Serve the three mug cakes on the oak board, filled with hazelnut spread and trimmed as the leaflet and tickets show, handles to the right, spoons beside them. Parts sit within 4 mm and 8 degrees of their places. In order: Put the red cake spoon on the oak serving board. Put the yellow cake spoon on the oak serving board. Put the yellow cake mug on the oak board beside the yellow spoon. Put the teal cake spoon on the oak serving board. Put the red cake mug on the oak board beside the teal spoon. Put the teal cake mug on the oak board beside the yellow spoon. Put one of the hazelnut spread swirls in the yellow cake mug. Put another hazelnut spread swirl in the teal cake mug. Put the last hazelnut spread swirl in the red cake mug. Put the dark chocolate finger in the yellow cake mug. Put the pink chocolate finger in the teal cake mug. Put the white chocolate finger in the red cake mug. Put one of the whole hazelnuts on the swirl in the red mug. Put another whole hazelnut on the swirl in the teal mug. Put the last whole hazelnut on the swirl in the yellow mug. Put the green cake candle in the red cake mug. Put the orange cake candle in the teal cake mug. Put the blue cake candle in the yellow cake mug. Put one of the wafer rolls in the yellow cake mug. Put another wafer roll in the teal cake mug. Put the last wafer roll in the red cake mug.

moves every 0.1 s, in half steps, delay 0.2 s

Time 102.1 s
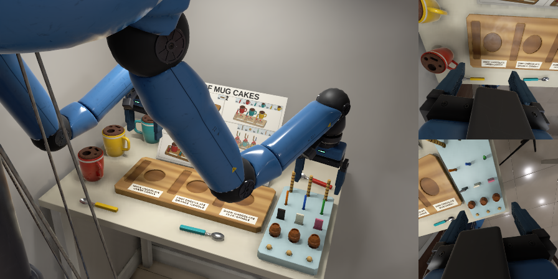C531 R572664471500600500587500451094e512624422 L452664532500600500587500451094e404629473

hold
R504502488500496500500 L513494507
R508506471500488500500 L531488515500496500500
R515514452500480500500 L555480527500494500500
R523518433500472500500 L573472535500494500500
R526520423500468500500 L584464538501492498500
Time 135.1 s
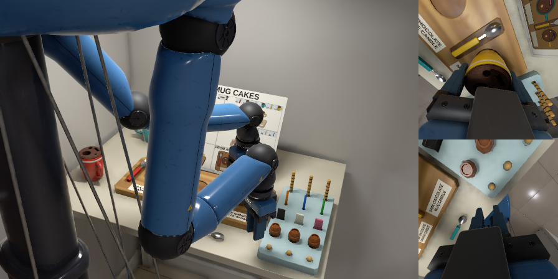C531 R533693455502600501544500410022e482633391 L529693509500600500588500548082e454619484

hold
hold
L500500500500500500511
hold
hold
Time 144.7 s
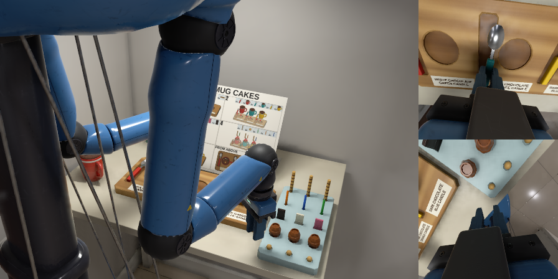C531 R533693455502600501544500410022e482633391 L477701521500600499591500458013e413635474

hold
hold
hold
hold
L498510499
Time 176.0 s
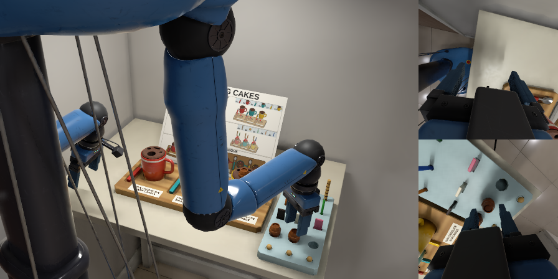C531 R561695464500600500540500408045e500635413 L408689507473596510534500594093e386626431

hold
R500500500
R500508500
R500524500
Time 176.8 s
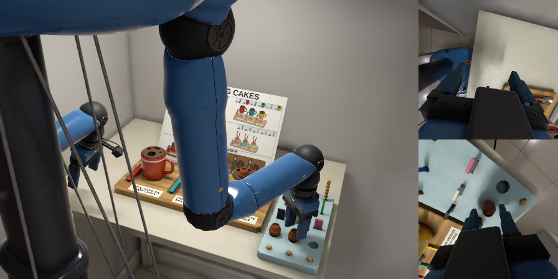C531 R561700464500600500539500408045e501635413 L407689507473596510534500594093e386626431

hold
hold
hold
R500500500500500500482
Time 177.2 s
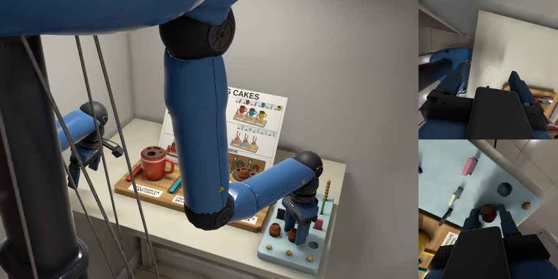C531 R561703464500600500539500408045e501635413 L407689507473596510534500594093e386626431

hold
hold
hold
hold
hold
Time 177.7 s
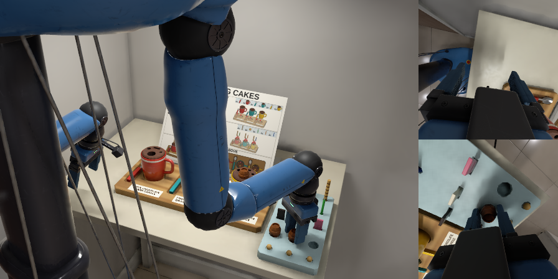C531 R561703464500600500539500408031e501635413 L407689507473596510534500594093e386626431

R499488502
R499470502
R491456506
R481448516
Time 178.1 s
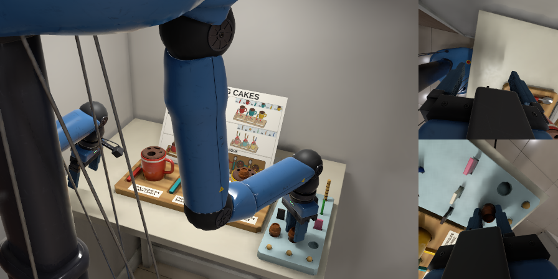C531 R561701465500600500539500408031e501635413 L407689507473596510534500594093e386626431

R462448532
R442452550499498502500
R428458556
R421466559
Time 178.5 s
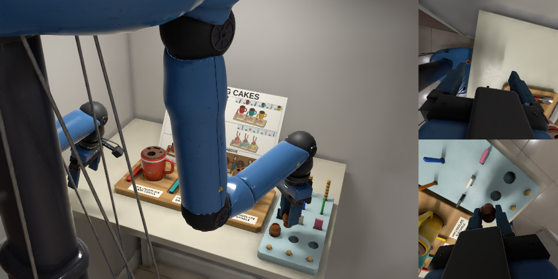C531 R555690470500600500539500408031e500635413 L407689507473596510534500594093e386626431

R417472561
R415474560
R415474560
R417474561502498501500
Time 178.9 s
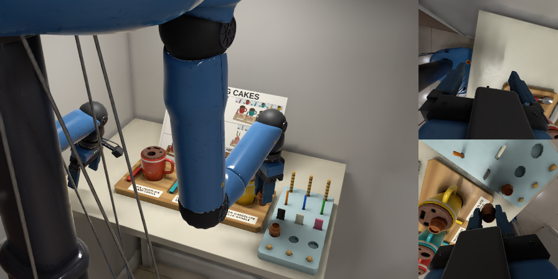C531 R537683483500600499540499408031e498635414 L407689508473596510534500594093e386626431

R417474564
R419476568
R419478568
R421480569
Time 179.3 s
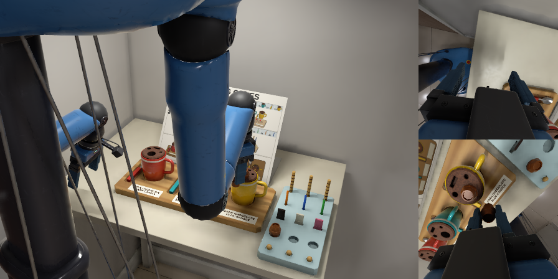C531 R519677496500600500541500409031e498635420 L407689507473596510534500594093e386626431

R421486569
R421494569
R432504560
R450510545
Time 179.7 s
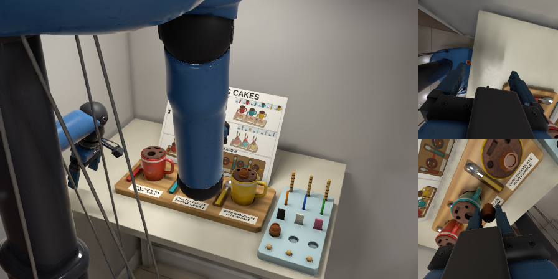C531 R502674512500600500541500409031e497632432 L407689507473596510534500594093e386626431

R470510528
R487504511
hold
hold
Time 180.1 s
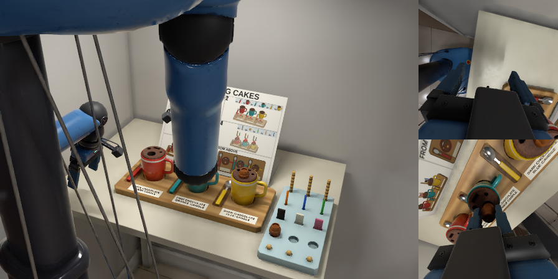C531 R492676520500600500541500409031e494629441 L407689508473596509534500594093e386626431

hold
hold
R499504502
R499510502
R500512500
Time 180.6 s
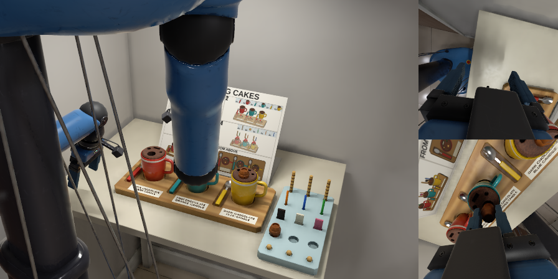C531 R492676520500600500541500409031e494629441 L407689507473596510534500594093e386626431

R501514498
R500518500
R500522500
R500518500
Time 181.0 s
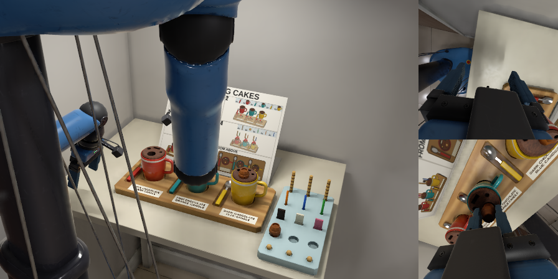C531 R492678520500600500541500409031e494629441 L407689508473596510534500594093e386626431

R500512500
R500506500
R500502500
hold
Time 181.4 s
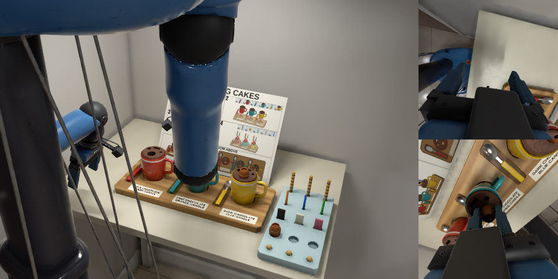C531 R492682520500600500541500409031e494629441 L407689508473596510534500594093e386626431

hold
R500500500500502500514
hold
hold
hold
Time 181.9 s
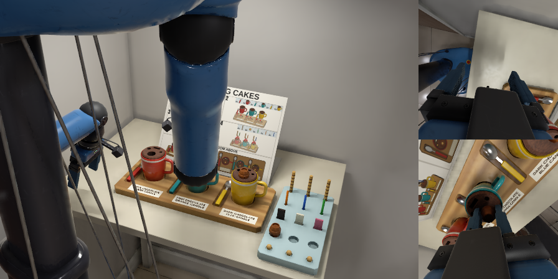C531 R492683520500600500540500408031e494629441 L407689507473596510534500594093e386626431

hold
hold
R500486500
R500464500
R506456495500498500500
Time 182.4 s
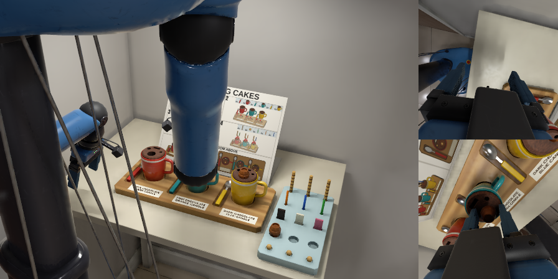C531 R492683520500600500540500408045e494629441 L407689507473596510534500594093e386626431

R515462486500496500500
R532476469500492500500
R553494450501486498500
R567510435500482497500
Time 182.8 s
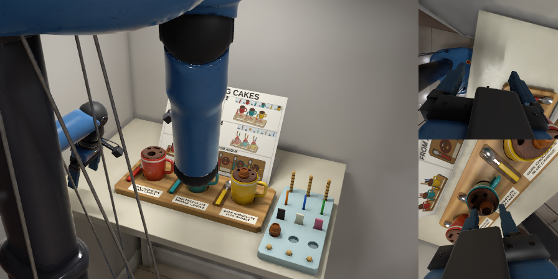C531 R494675519500600500541500409045e494630440 L407689508473596509534500594093e386626431

R573520429500480497500
R574528428501480498500
R574532428501480498500
R574532430500482497500
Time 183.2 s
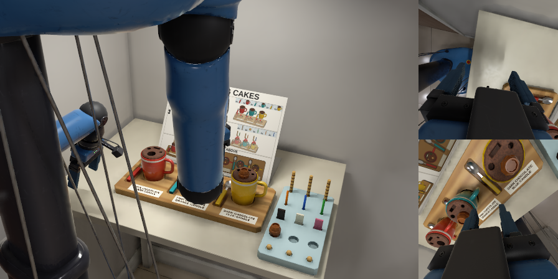C531 R507676506501600501553500415045e497633428 L407689507473596510534500594093e386626431

R576534432498482499500
R576536432498480499500
R577538434498480499500
R577538437498480499500
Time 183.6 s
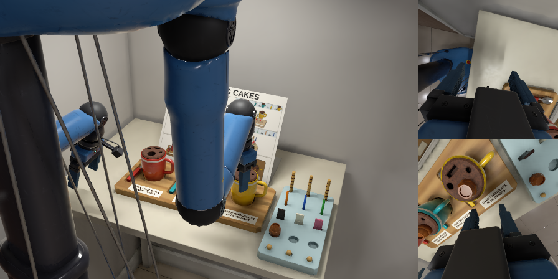C531 R524683490501600502565501424045e497635415 L407689507474596510534500594093e386626431

R578538435497480500500
R568532443497484500500
R552526458498488499500
R532516476498492499500
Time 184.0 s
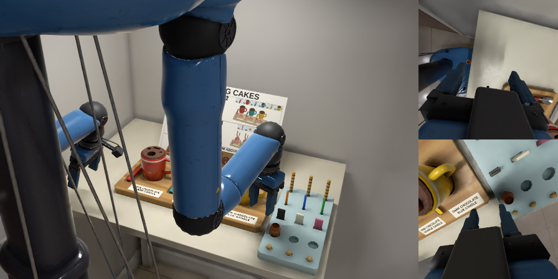C531 R541691476500600501576501435045e496635409 L407689507474596510534500594093e386626431

R514506490
hold
hold
R499516502500498500500
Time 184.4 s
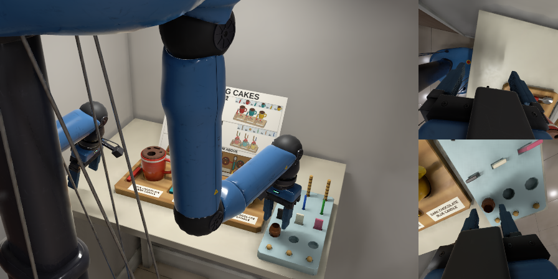C531 R549695469500600500580500440045e496635409 L407689507473596510534500594093e386626431

R500532500
R500536500
R500532500
R498518499
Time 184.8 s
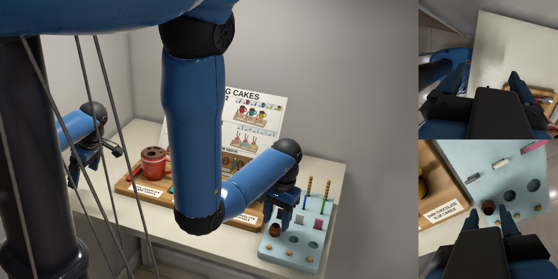C531 R549699469500600500580500440045e496635410 L407689507473596510534500594093e386626431

R498504499
R500500500
hold
R500500500500500500482
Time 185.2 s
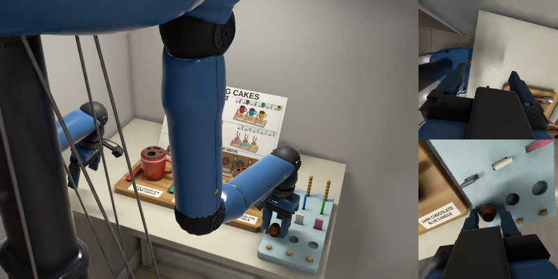C531 R549703469500600500580500440045e496635410 L407689507473596510534500594093e386626431

hold
hold
hold
hold
hold
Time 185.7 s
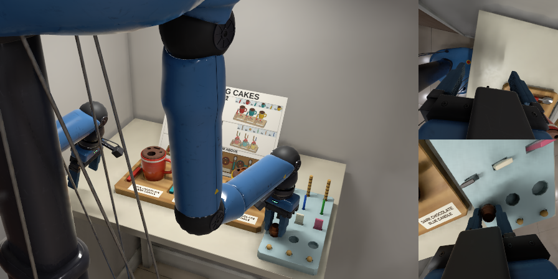C531 R549703469500600500580500440031e497635410 L407689507473596510534500594093e386626431

R500496500
R500480500
R496464502
R481460509
R465464522
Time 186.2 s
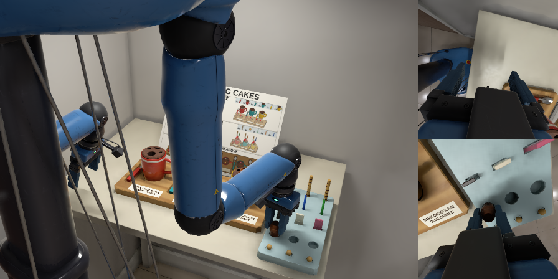C531 R549700470500600500580500440030e496635410 L407689507473596510534500594093e386626431

R443468535
R425472547
R416476553
R412476555
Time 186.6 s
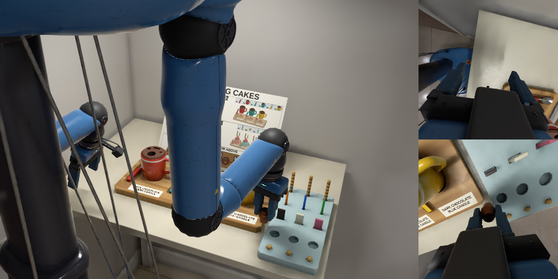C531 R539693475500600500580500440030e495635409 L407689507473596510534500594093e386626431

R412474555
R412472555
R412472555
R412472555
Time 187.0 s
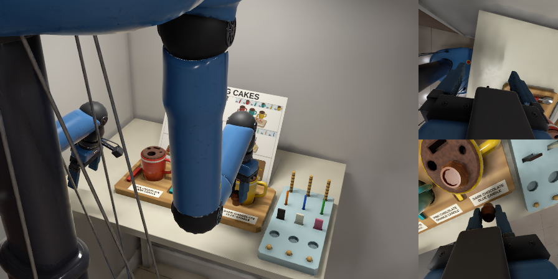C531 R520687487501600500580499440030e496635411 L407689507473596510534500594093e386626431

R412472555
R412472555
R413474556
R415476560
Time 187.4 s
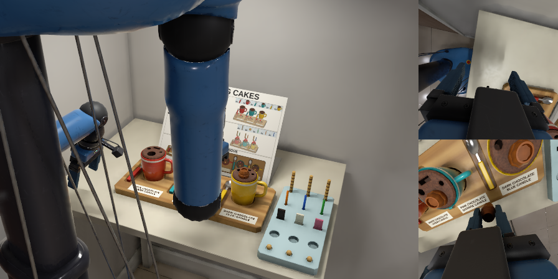C531 R500681499500600500580499440030e495635419 L407689507473596510534500594093e386626431

R417478564
R418478567
R418482567
R419486568502498501500
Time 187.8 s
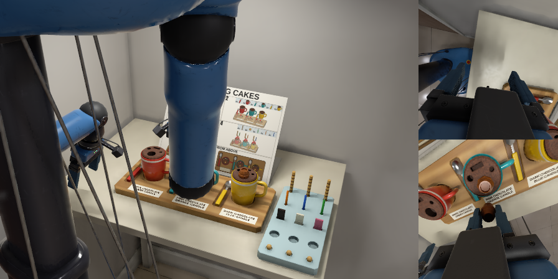C531 R481676512500600499580499440030e492632433 L407689507473596510534500594093e386626431

R421494569
R425500567
R442506554
R459510537
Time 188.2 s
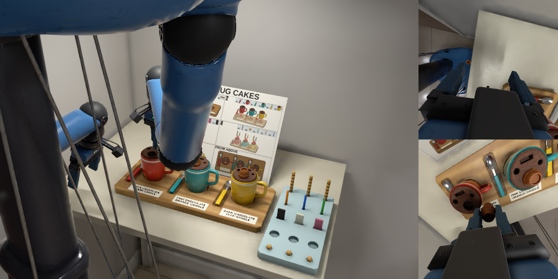C531 R464674527500600500581500441030e484625449 L407689507473596510534500594093e386626431

R480506518
R497500505
R503500500
hold
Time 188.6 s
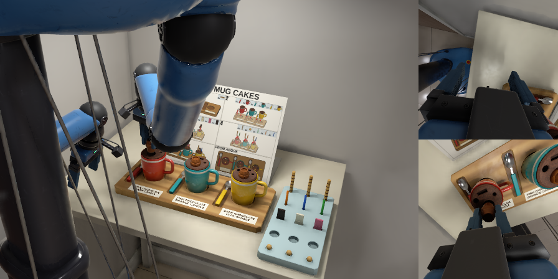C531 R456675534500600500581500441030e479619458 L407689508473596509534500594093e386626431

hold
hold
R498504499
R500510497
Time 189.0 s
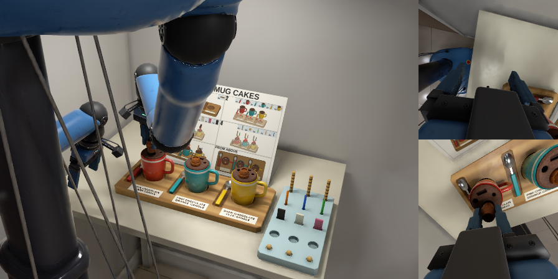C531 R456676534500600500581500441030e479619458 L407689507473596510534500594093e386626431

R501512498
R500514500
R500518500
R500520500
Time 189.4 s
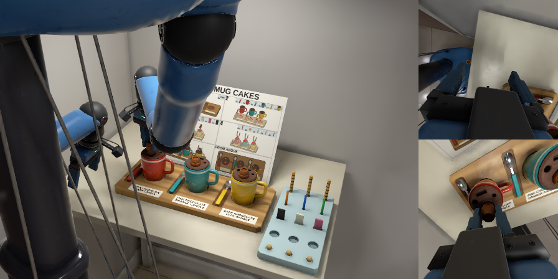C531 R456678534500600500581500441030e479619457 L407689507473596510534500594093e386626431

R500518500
R500514500
R500508500
hold
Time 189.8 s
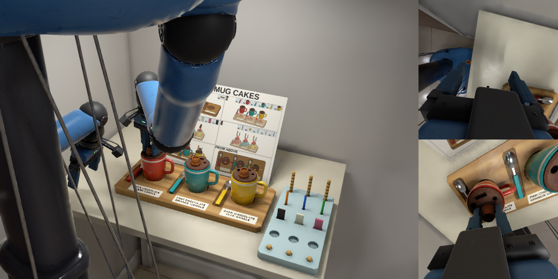C531 R456682534500600500581500441030e479619457 L407689508473596510534500594093e386626431

hold
R501500498500500500510
hold
R500500500
hold
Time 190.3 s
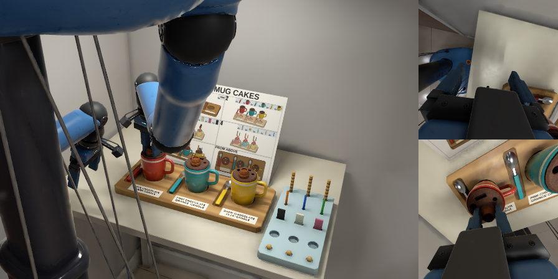C531 R456683534500600500581500441033e479619457 L407689507473596510534500594093e386626431

R500488500
R500470500
R505460496
R515460489
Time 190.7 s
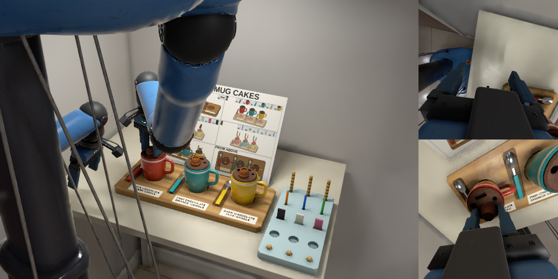C531 R456681534500600500581500441040e479619457 L407689508473596510534500594093e386626431

R535472478500498500500
R557484465500494500500
R575496450498492499500
R584504442498492499500
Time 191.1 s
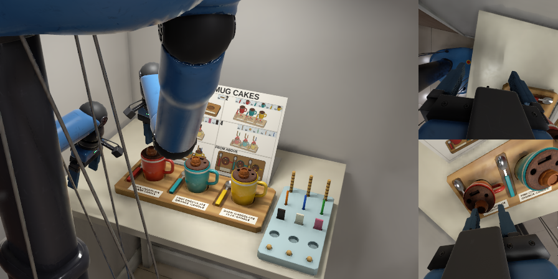C531 R462673531500600501581501442040e482621454 L407689508474596509534500594093e386626431

R587510437500494500500
R585514433500494500500
R584516435498492499500
R586518439498492499500
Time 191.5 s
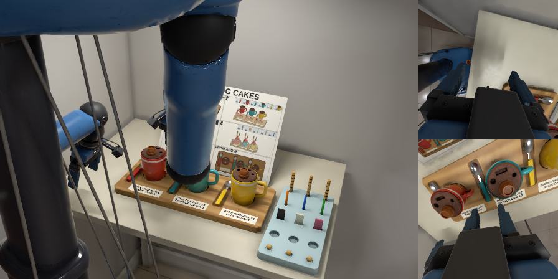C531 R480674518499600501584501446040e490629441 L408689507474596509534500594093e386626431

R588520442498494499500
R590524446500494497500
R592526450500492497500
R594526452500492500500
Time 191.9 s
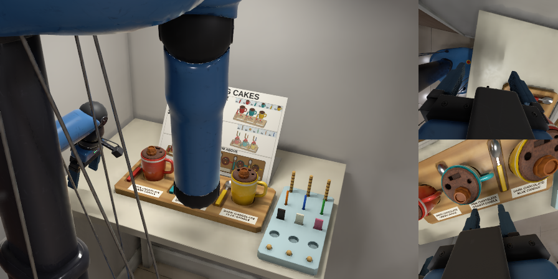C531 R499679504499600500587501451040e495633427 L407689507474596510534500594093e386626431

R594526452500494500500
R594526454500494497500
R595526460500494497500
R599526468500494497500
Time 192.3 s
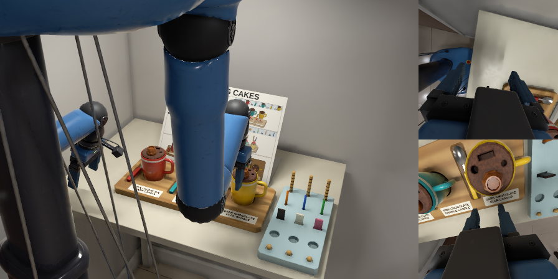C531 R520684493499600500590501456040e497635418 L407689507474596510534500594093e386626431

R602528477498494499500
R604528486498494499500
R592524492501496498500
R571518497501496498500
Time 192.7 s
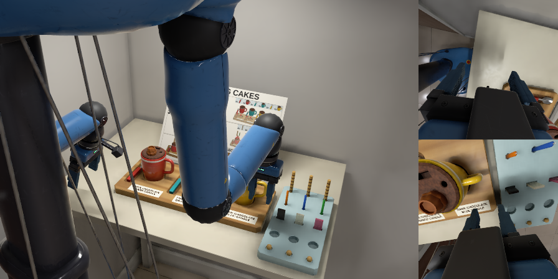C531 R542690487499600500592501461040e500635418 L407689507474596510534500594093e386626431

R544510497
R518504498
hold
hold
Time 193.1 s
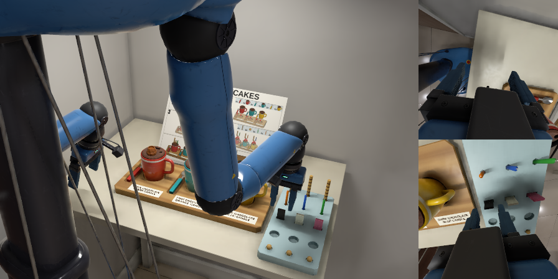C531 R555694485499600500593501463040e506634422 L408689508473596510534500594093e386626431

hold
R500514503
R502530504
R502534501
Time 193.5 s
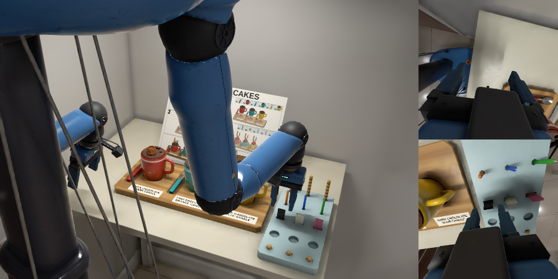C531 R555694486500600500593500463040e506634422 L407689507474596510534500594093e386626431

R500528500
R500516500
hold
hold
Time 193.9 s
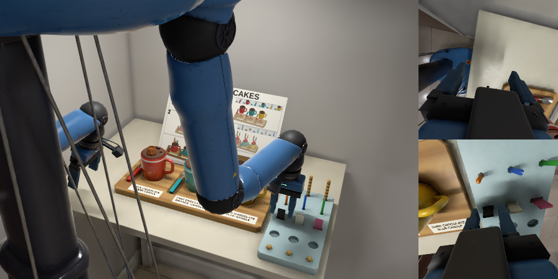C531 R555701486500600500593500463040e507633423 L408689508473596510534500594093e386626431

R498500499500500500477
hold
hold
hold
hold
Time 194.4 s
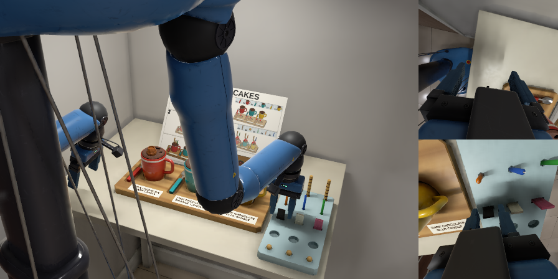C531 R555702486500600500593500463035e507633423 L407689507473596510534500594093e386626431

hold
R500496500
R500482500
R499466502
R493456507
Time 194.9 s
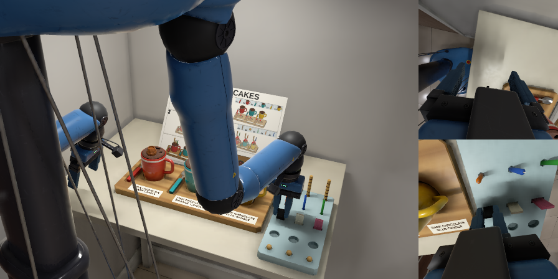C531 R555701486500600500593500463021e507633423 L407689507473596510534500594093e386626431

R487450515
R475444529
R464438540500498500500
R459434547
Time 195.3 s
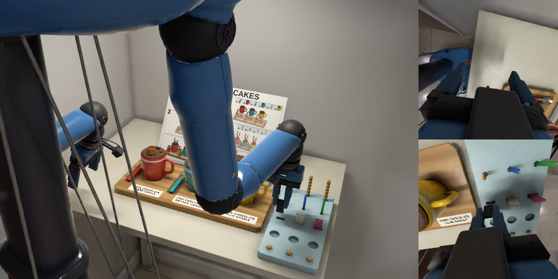C531 R554692487500600500593500463021e506633423 L407689507473596510534500594093e386626431

R459432550
R461440558
R459456561
R455478559
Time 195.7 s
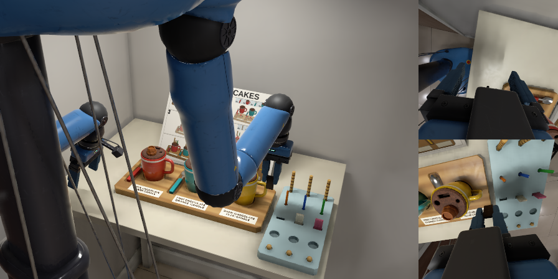C531 R545678497501600500593500464021e506632428 L407689507473596510534500594093e386626431

R453498555
R460508542500498500500
R469510529
R482506514
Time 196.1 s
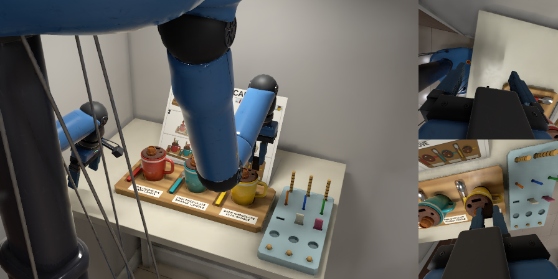C531 R536672510500600500593500464021e506630438 L407689508473596510534500594093e386626431

hold
hold
hold
R500500500
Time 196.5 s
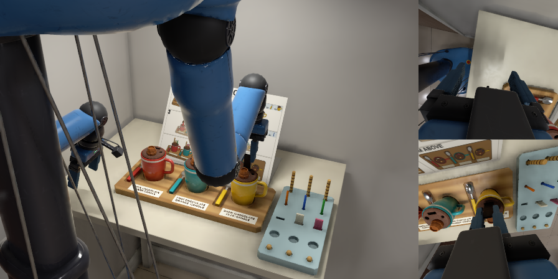C531 R531674514500600500593499464021e505629440 L407689508473596510534500594093e386626431

hold
R499502502
R502506501
R502510501
R502512501
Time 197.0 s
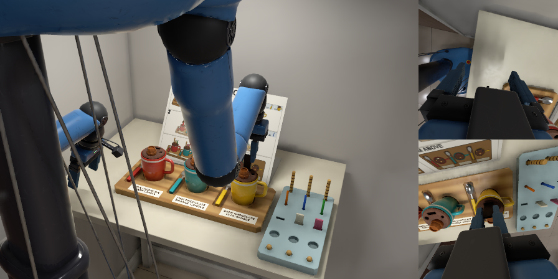C531 R531674515500600500593500464021e506629440 L407689507473596510534500594093e386626431

R500516500
R500518500
R500516500
R500512500
